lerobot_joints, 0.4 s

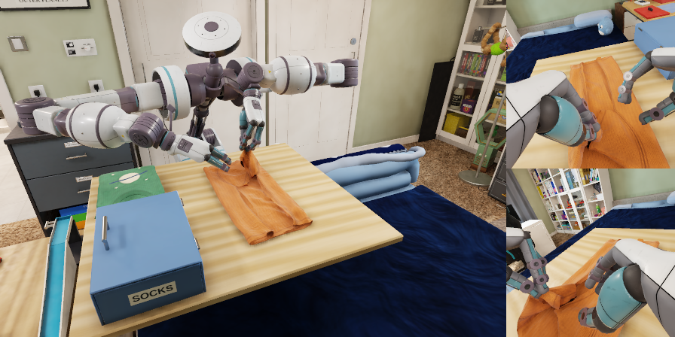R joints -36 96 72 128 112 -32 35, 611 -205 952, -14 73 -67, 98 22 3, 36, tips 21 30 154, 30 86 155, 6 86 155. L joints 136 32 -84 131 67 -82 108, 586 -99 974, -6 -34 -94, -100 1 6, 0, tips 18 -53 153, 29 -61 154, 6 -65 156. Torso joints 267. Base. Camera 1467 -595 1407, -76 46 -46, 53 85 -2
{"right_j1.pos": -35.7, "right_j2.pos": 96.3, "right_j3.pos": 72.4, "right_j4.pos": 127.5, "right_j5.pos": 112.4, "right_j6.pos": -32.1, "right_j7.pos": 35.3, "right_grip.pos": 30, "right_thumb_x.pos": 21.1, "right_thumb_y.pos": 29.8, "right_thumb_z.pos": 153.5, "right_index_x.pos": 29.8, "right_index_y.pos": 86.5, "right_index_z.pos": 155.0, "right_middle_x.pos": 5.8, "right_middle_y.pos": 86.3, "right_middle_z.pos": 154.7, "left_j1.pos": 136.1, "left_j2.pos": 32.5, "left_j3.pos": -83.6, "left_j4.pos": 130.8, "left_j5.pos": 66.7, "left_j6.pos": -82.0, "left_j7.pos": 107.7, "left_grip.pos": 0, "left_thumb_x.pos": 17.9, "left_thumb_y.pos": -53.3, "left_thumb_z.pos": 153.3, "left_index_x.pos": 29.5, "left_index_y.pos": -61.3, "left_index_z.pos": 154.5, "left_middle_x.pos": 5.6, "left_middle_y.pos": -65.3, "left_middle_z.pos": 155.8, "t1.pos": 267.5, "forward.pos": 0.0, "left.pos": 0.0, "turn_left.pos": 0.0}

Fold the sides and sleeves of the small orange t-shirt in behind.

{"right_j1.pos": -35.9, "right_j2.pos": 95.4, "right_j3.pos": 68.7, "right_j4.pos": 134.5, "right_j5.pos": 93.4, "right_j6.pos": -23.1, "right_j7.pos": 60.9, "right_grip.pos": 31, "right_thumb_x.pos": 21.3, "right_thumb_y.pos": 29.5, "right_thumb_z.pos": 153.5, "right_index_x.pos": 29.8, "right_index_y.pos": 86.5, "right_index_z.pos": 155.0, "right_middle_x.pos": 5.8, "right_middle_y.pos": 86.3, "right_middle_z.pos": 154.7, "left_j1.pos": 136.1, "left_j2.pos": 32.5, "left_j3.pos": -83.6, "left_j4.pos": 130.8, "left_j5.pos": 66.7, "left_j6.pos": -82.0, "left_j7.pos": 107.6, "left_grip.pos": 0, "left_thumb_x.pos": 24.6, "left_thumb_y.pos": -83.2, "left_thumb_z.pos": 140.5, "left_index_x.pos": 28.2, "left_index_y.pos": -42.1, "left_index_z.pos": 146.1, "left_middle_x.pos": 6.5, "left_middle_y.pos": -53.9, "left_middle_z.pos": 149.0, "t1.pos": 267.5, "forward.pos": 0.0, "left.pos": 0.0, "turn_left.pos": 0.0}
